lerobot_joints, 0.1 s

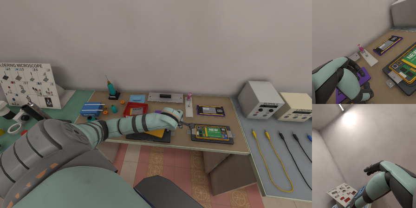R joints -35 14 -3 112 43 52 19, 296 -393 159, 100 6 8, 2 -93 36, 81, tips 13 -10 103, 18 89 104, 3 90 105. L joints 20 37 -37 119 36 -100 114, 442 176 95, 12 -24 -96, -89 -45 0, 8, tips 14 -24 90, 15 -53 91, 5 -37 62. Torso joints 283. Base. Head 37 45. Camera 99 49 658, 50 42 -76, 60 -80 -5
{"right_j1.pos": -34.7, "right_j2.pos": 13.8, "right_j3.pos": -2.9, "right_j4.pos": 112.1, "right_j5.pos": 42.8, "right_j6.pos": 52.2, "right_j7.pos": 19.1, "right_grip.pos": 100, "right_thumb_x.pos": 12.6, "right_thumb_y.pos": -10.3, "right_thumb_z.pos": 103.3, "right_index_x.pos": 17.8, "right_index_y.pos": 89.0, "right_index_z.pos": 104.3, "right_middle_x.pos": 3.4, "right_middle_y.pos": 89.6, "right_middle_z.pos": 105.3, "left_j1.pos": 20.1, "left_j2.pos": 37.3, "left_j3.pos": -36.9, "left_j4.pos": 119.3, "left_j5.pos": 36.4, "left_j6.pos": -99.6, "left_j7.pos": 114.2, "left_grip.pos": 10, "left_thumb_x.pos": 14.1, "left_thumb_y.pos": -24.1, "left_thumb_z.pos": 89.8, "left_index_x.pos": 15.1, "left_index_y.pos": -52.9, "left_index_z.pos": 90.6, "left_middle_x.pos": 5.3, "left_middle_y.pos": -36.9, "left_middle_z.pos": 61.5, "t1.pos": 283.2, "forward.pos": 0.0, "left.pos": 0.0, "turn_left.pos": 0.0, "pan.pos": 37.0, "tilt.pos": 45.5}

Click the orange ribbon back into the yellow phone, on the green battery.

{"right_j1.pos": -34.8, "right_j2.pos": 13.8, "right_j3.pos": -2.9, "right_j4.pos": 112.1, "right_j5.pos": 42.8, "right_j6.pos": 52.2, "right_j7.pos": 19.0, "right_grip.pos": 100, "right_thumb_x.pos": 12.6, "right_thumb_y.pos": -10.3, "right_thumb_z.pos": 103.3, "right_index_x.pos": 17.8, "right_index_y.pos": 89.0, "right_index_z.pos": 104.3, "right_middle_x.pos": 3.4, "right_middle_y.pos": 89.6, "right_middle_z.pos": 105.3, "left_j1.pos": 15.1, "left_j2.pos": 44.0, "left_j3.pos": -34.1, "left_j4.pos": 124.7, "left_j5.pos": 39.6, "left_j6.pos": -101.1, "left_j7.pos": 111.5, "left_grip.pos": 13, "left_thumb_x.pos": 15.0, "left_thumb_y.pos": -23.4, "left_thumb_z.pos": 91.1, "left_index_x.pos": 14.9, "left_index_y.pos": -55.5, "left_index_z.pos": 91.8, "left_middle_x.pos": 5.4, "left_middle_y.pos": -36.7, "left_middle_z.pos": 62.4, "t1.pos": 283.3, "forward.pos": -0.1, "left.pos": 0.1, "turn_left.pos": 0.0, "pan.pos": 36.9, "tilt.pos": 45.5}
